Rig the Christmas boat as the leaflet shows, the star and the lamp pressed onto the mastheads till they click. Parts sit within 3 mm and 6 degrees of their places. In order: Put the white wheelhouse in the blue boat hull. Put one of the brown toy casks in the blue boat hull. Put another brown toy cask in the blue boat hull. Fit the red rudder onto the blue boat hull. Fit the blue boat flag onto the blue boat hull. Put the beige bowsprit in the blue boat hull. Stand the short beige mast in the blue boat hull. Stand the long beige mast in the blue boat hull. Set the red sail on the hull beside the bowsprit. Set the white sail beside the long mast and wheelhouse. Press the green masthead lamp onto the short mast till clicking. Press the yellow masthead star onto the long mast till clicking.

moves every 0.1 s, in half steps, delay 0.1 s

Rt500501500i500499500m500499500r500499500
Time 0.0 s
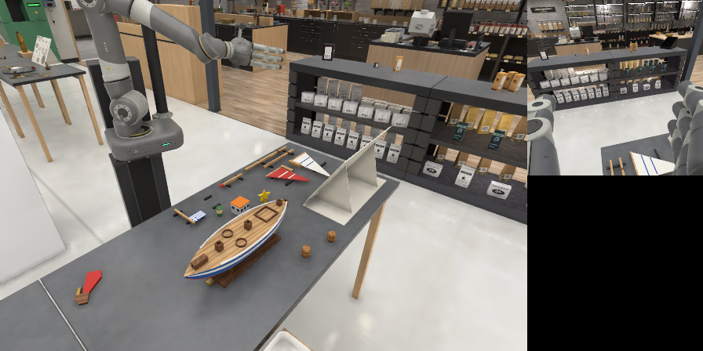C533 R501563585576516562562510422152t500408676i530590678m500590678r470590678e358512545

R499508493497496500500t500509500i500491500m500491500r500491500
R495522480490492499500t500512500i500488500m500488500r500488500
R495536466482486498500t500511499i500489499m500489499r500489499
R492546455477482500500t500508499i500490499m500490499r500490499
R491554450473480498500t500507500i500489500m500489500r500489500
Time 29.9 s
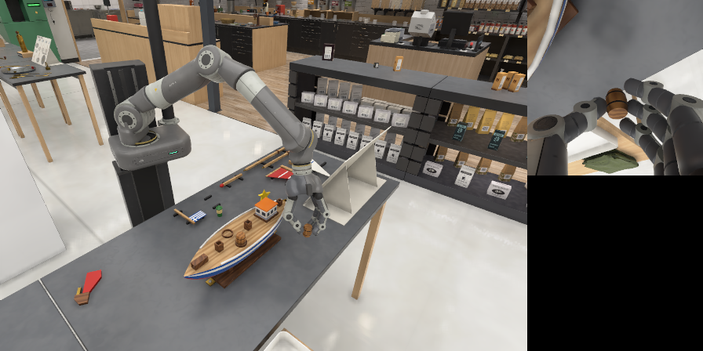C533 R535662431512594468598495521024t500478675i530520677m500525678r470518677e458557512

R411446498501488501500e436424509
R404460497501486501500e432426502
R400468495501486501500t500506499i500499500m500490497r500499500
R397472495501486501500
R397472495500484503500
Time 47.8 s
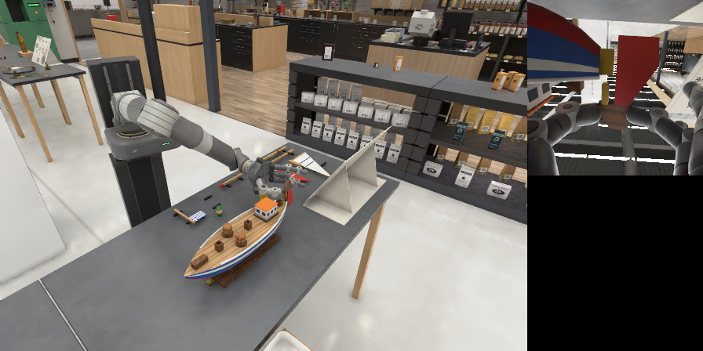C533 R524659476574505433568501574030t500471659i530595675m500524660r470595676e421590468

R503506497499520499500t500512494i500499501m500486494
R503506500499514499500
R501508501500508500500
R501510499500504500500
R499514499
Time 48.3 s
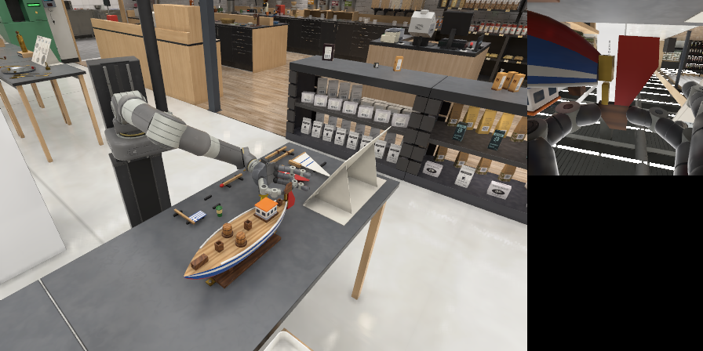C533 R524661476564505423577501564030t500471659i530595676m500524660r470595676e425601469

R500516500
R500520500
R500520500
Rt500511495m500484493
hold
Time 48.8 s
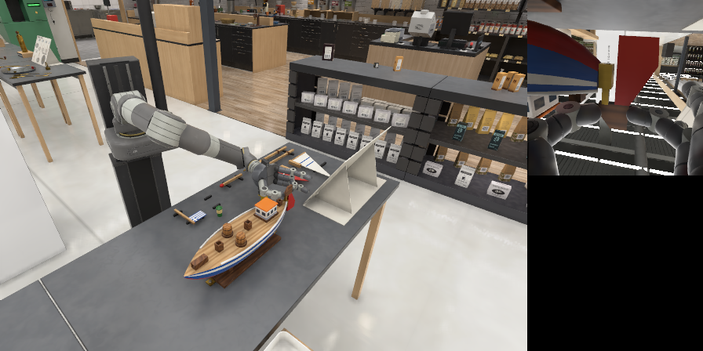C533 R524663475564509424576501565030t500471659i530594676m500524660r470595676e425600469

hold
Rt500508496m500488495
Rt500503499m500496499
Rt500499500m500501500
Rt500498500m500502500
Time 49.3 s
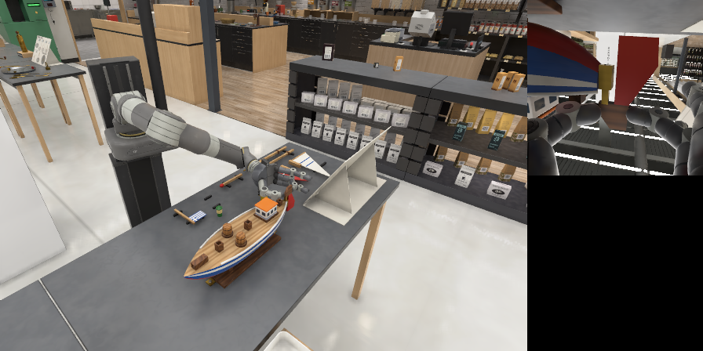C533 R524664476565510424576501565030t500471659i530594676m500524660r470595676e425599469

Rt500496499m500504500
Rt500495500m500505500
Rt500495499i500515492m500507500r500514493
Ri500517491r500520489
Ri500517490r500522486
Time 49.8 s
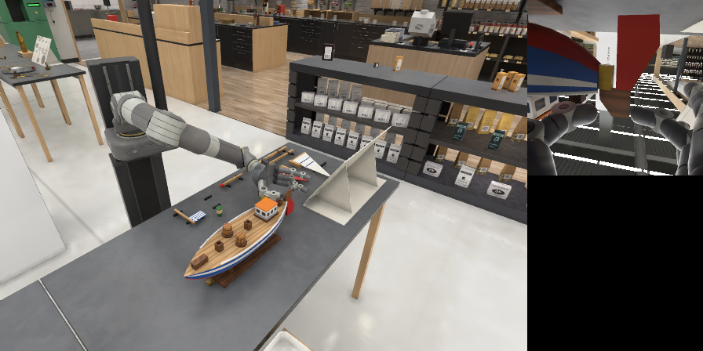C533 R524664476564510424576501565041t500466658i530601673m500530660r470602673e425599469

Rt500500499i500516489r500515489
Rt500501500i500514489r500511491
hold
Rt500500501i500506495r500504496
Rr500502498
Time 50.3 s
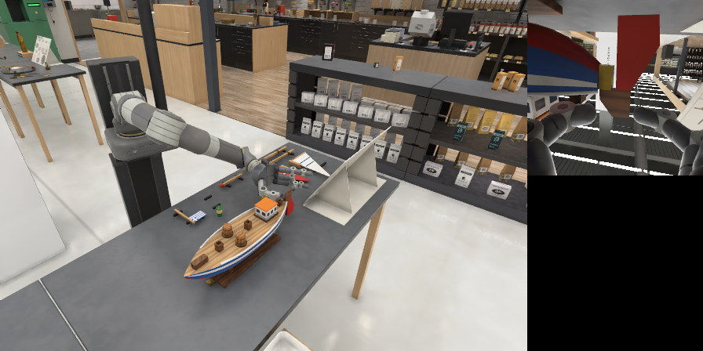C533 R524664476564510424576501565044t500465658i530622659m500532660r470623658e425599469

hold
hold
R500492500
R500476500
R500460497e497502497
R500454497e492490494
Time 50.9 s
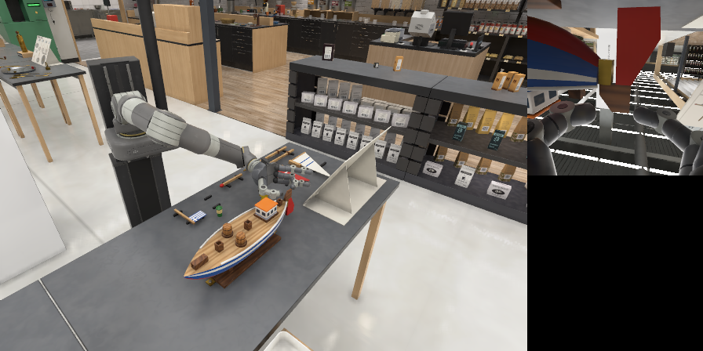C533 R524661476564508424576501565044t500465658i530624657m500532660r470624657e425599469

R500460500
R500474500
R500484500
hold
hold
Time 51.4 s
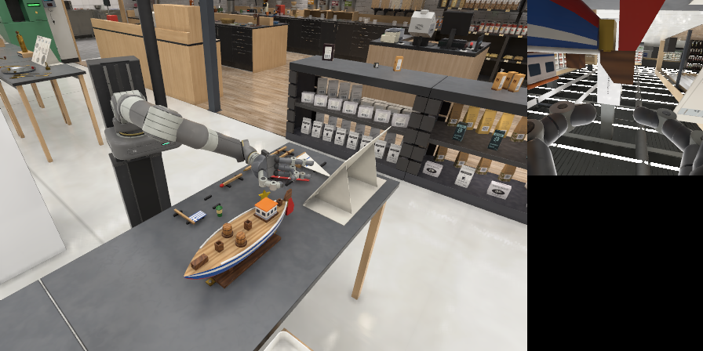C533 R524652476564505423577501564044t500465658i530624657m500532660r470624657e423595468

hold
Rt500498502m500502502
Rt500488512m500515512
Rt500468519m500536519
Rt500453517m500544516
Rt500455508m500538507
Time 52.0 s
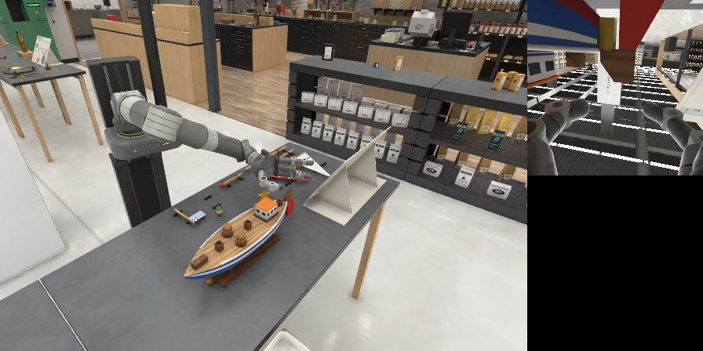C533 R524652476564505423577501564086t500447673i530624657m500556676r470624657e423595468

Rm500522500
Rt500485497m500513498
Rm500507499
hold
R500486500t500507499m500491500
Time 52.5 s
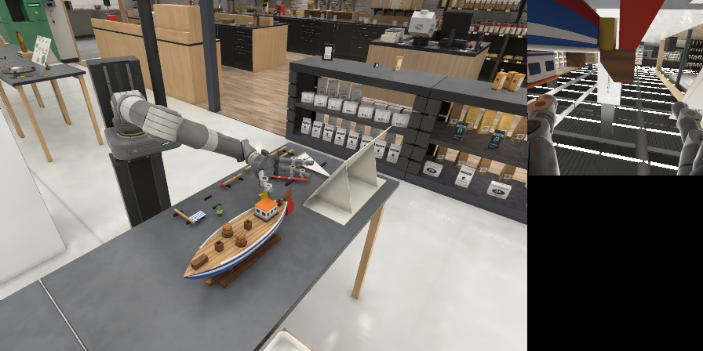C533 R524652476564505423577501564152t500409676i530624657m500590678r470624657e423595468

R500462500t500511499m500488500
R489442500503498500500t500511500m500489500e475452494
R473430498507494501500t500510499m500490499e451436484
R451442498514488503500t500508500m500489500e424422477
R426478497521482504500t500507500m500489500e400426470
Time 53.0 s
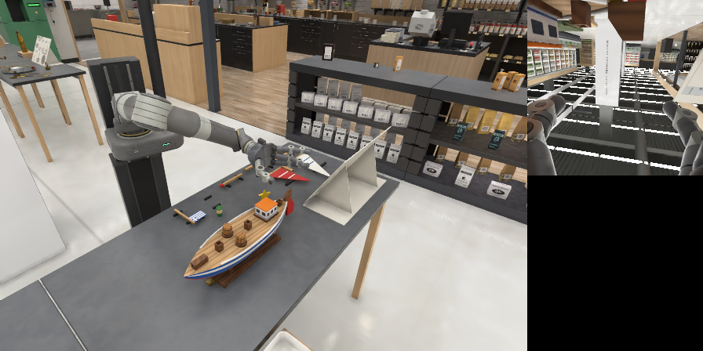C533 R520639476567508426574499567129t500422676i530624657m500575678r470624657e417585467

R412512497525478506500t500506500m500489500e383440467
R410528497528476506500t500506500m500489500e373450471
R418538494528476506500t500507500m500489500e371458478
R432544485528476506500t500508500m500488500e374468486
R444548474530476507500t500509500m500488500e376476494
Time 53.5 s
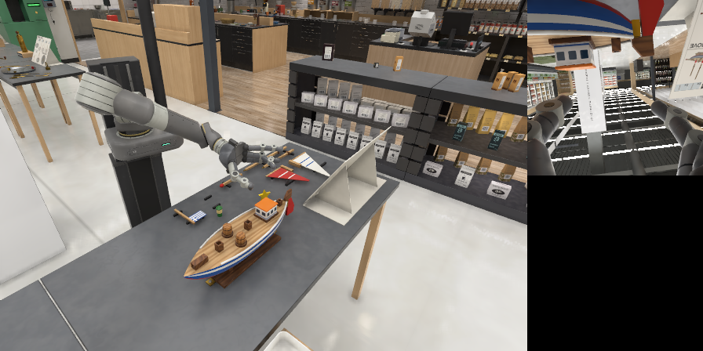C533 R498645475579528446559484579104t500431676i530624657m500558678r470624657e386569459

R445548467527476507500t500509500m500488500e373484499
R435546466527474507500t500509500m500488500e366494506
R420546470528474506500t500509500m500488500
R407542477527476507500t500509500m500488500
R402538489527478510500t500509500m500488500
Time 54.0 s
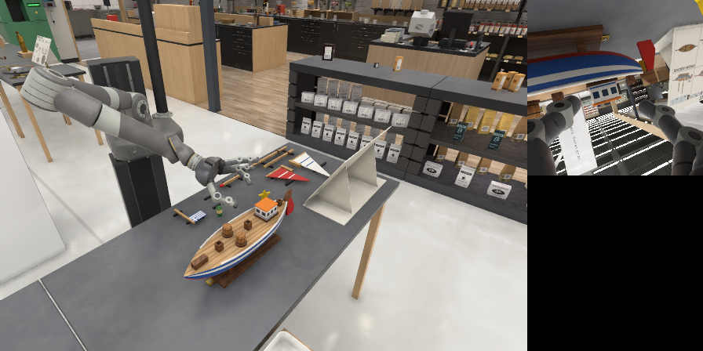C533 R479658468586544474542466584075t500443676i530624657m500541678r470624657e350566459

R404534499525480514500t500510500m500487500
R404530505524484521500t500511500m500487500
R411526509521488527500t500511500m500487500
R424522511518492533500t500512500m500494500
R436520512515494535500t500513499m500495499
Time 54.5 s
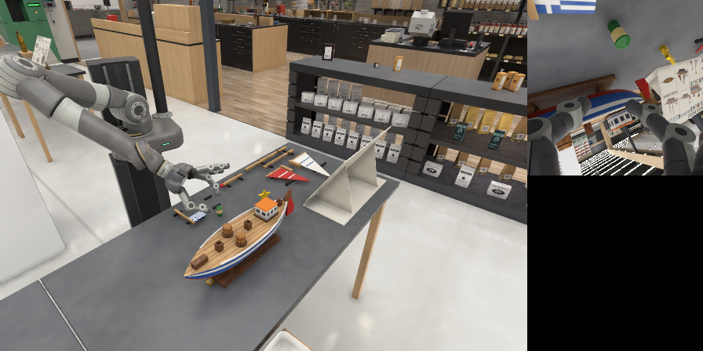C533 R453666469579562497538455581043t500456677i530624657m500523678r470624657e323561471

R448518512511496537500t500513499
R453516512507498538500t500513500m500498500
R460512514505500540500t500512500
R463512514505502540500t500502499m500496499
R466512511503502540500t500509497i500496503m500483494r500497503
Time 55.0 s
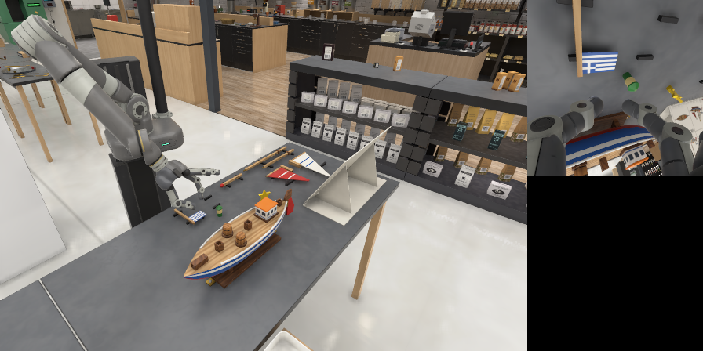C533 R438671474553585505550464579023t500474676i530624657m500519678r470624657e339537485

R470510507501502538500t500502500i500501500m500499500r500501500
R475510503501502538500t500511497i500497502m500489495r500497503
R475512500501502538500t500499501i500503498m500509503r500501499e592476533
R476510496501502535500t500501501r500501499
R480508494501502533500
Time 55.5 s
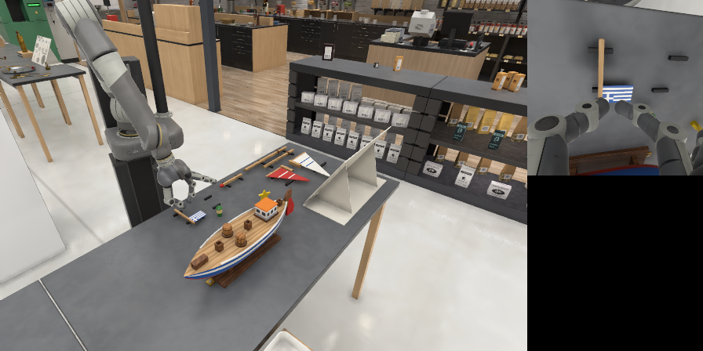C533 R429675476521598506561482577009t500480674i530624658m500512676r470623659e365525497

R487506496500502525500
R493504499498502516500
R496502499
R499500499500500503500
hold
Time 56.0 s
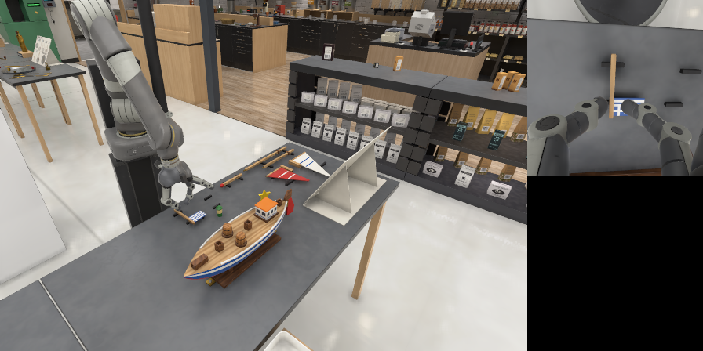C533 R425676475506600506565492576017t500479676i530625657m500518678r470625657e376524499

hold
R501518499
R501536499
R501542499
R501540499
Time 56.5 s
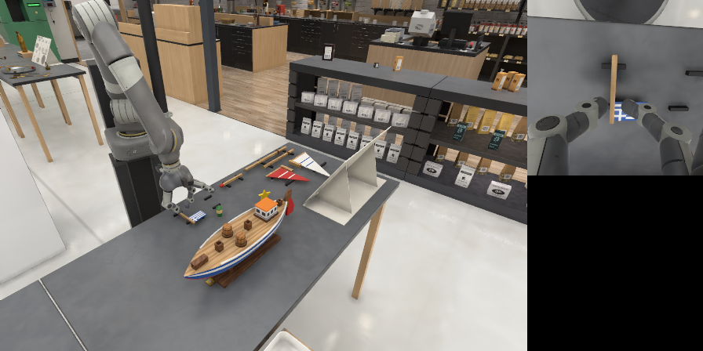C533 R426681475505600506564492576017t500479676i530625657m500518678r470625657e378526496

R500534500500498500500
R500528500
R500524500
R500520500
R500512500
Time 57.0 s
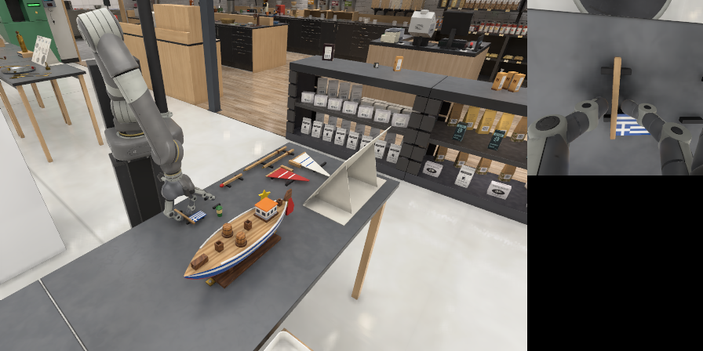C533 R426690475505600507564492577017t500479676i530625657m500518678r470625657e383532489

hold
Rt500504500m500496500
R500502500500500500500
Rm500495500
Rt500504500m500495500
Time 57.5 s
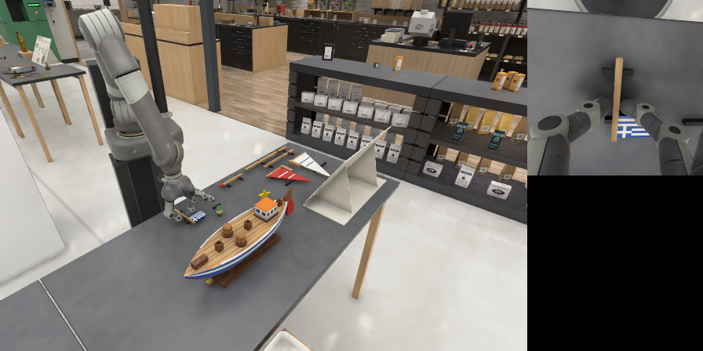C533 R426691475505600506564492576010t500482675i530625657m500516678r470625657e384532489

Rm500495500
Rt500504501m500495500
Rt500501500m500498499
Rt500504498i500498502m500493496r500496503
Rt500507497i500494505m500487494r500493506
Rt500508496i500490508m500486494r500493506
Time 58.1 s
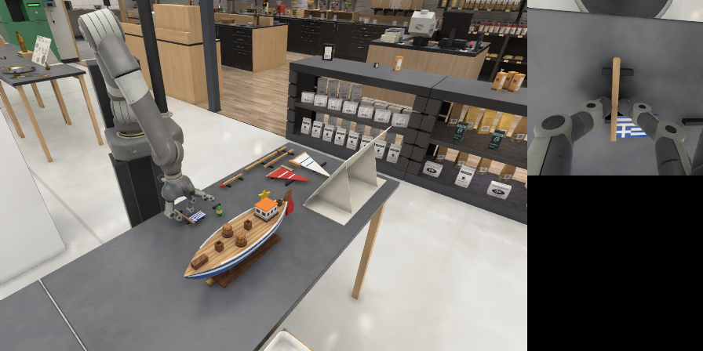C533 R426691475505600506564492576005t500484676i530624657m500512678r470624657e384532489

Rt500508497i500491507r500492506
Ri500492506r500492506
Ri500492505r500492506
Ri500492505r500492505
Rt500508497i500492505r500492505
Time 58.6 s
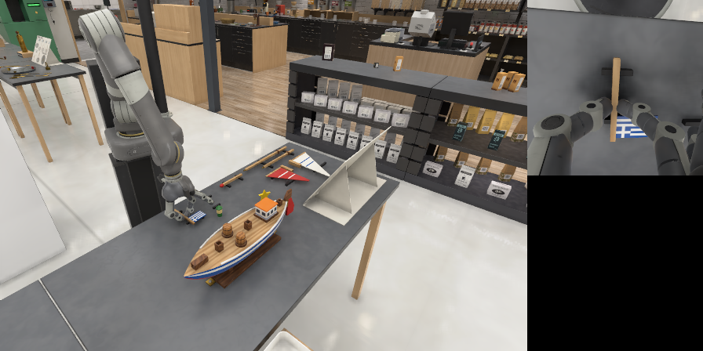C533 R426691475505600506564492577003t500485675i530612667m500511677r470613667e384532488

R501494501i500492505r500492505
R501482501i500492505r500492505
R500464500i500493504r500492504
R497446500
R510432499496500496500
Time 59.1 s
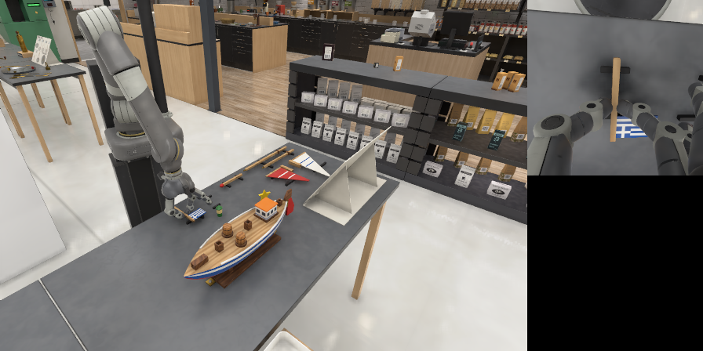C533 R426687475505600506564492577003t500485675i530600674m500511677r470601674e382530491

R531426497490500487500r500496501
R551434498485500479500
R564450496480500474500
R569466496478500472500
R571476495476500470500
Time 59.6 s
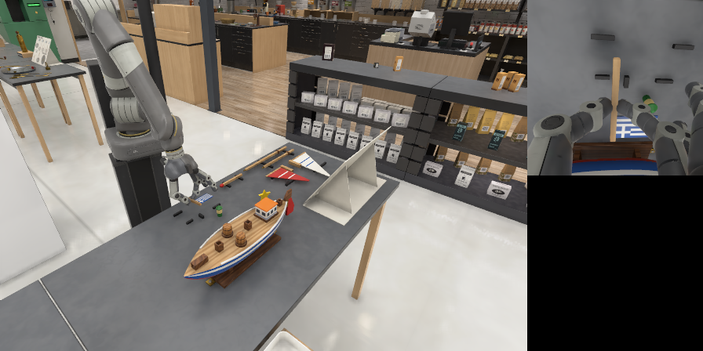C533 R436669474519598494563492577003t500485675i530598675m500511677r470594676e375520507

R567480493478500474500
R557484492483500480500
R548488492487498482500
R545490489487498484500
R552488488485500482500e539504517
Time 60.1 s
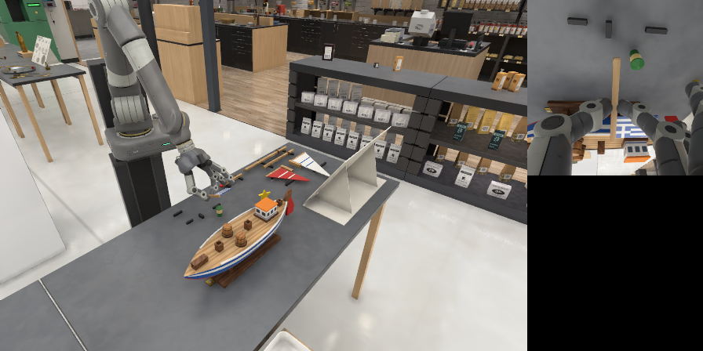C533 R454663472539589478561493579003t500485675i530598675m500511677r470594676e381518515

R565486489480500477500e540506512
R568486489479500476500
R569484491476500473500
R571484495475500472500
R568486500475500472500
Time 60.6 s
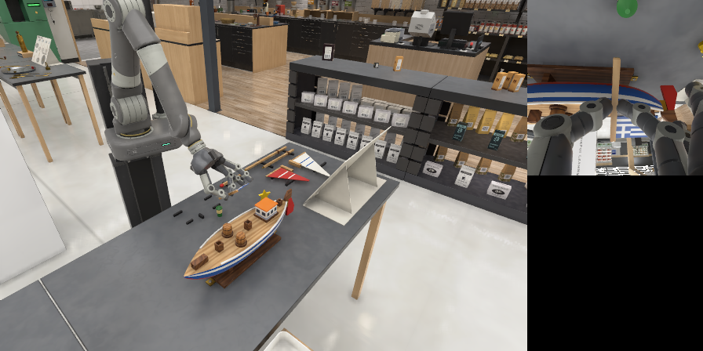C533 R472659469557574463560494580003t500485675i530598675m500511677r470594676e393520518

R562486503476500470500
R554484506475500469500
R552482507473500470500
R557482503475500472500
R565484498476500470500
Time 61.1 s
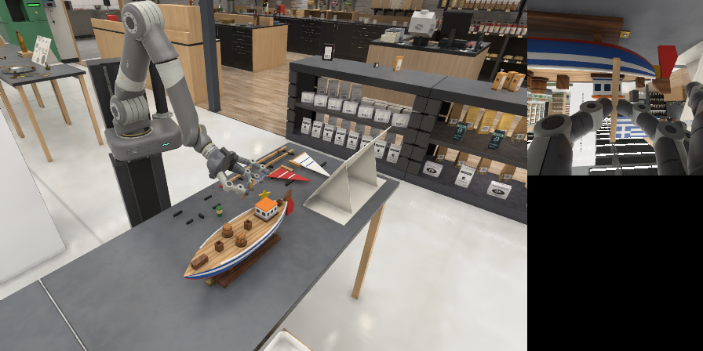C533 R489653469573546449558496581003t500485675i530598675m500511677r470594676e408528513

R571484495475500469500
R571486495473500470500
R566486496476498473500e561568468
R558488496479498476500e550562471
R542492495485500482500e537550480
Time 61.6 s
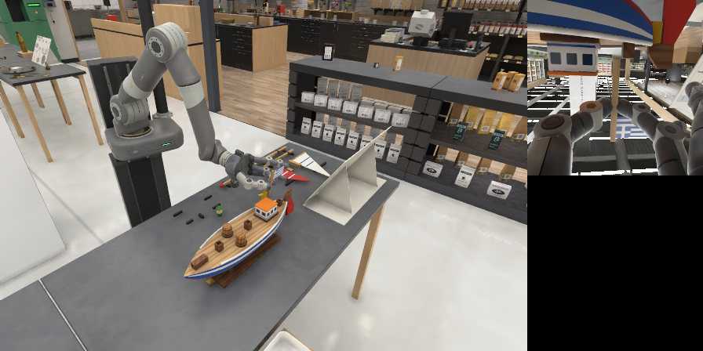C533 R508648468581513443557499582003t500485675i530598675m500511677r470594676e425544506

R528496497490500487500
hold
R501498501
R500500500
hold
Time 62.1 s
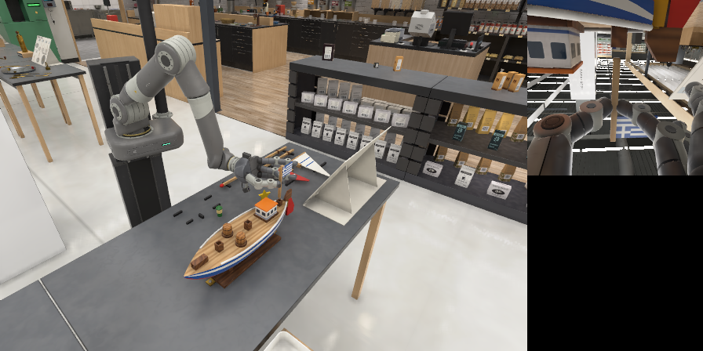C533 R514646467582501443557500582003t500485675i530598675m500511677r470594676e431551503

R500504500
R499510499499498499500
R499516499
R500516500
R500514500
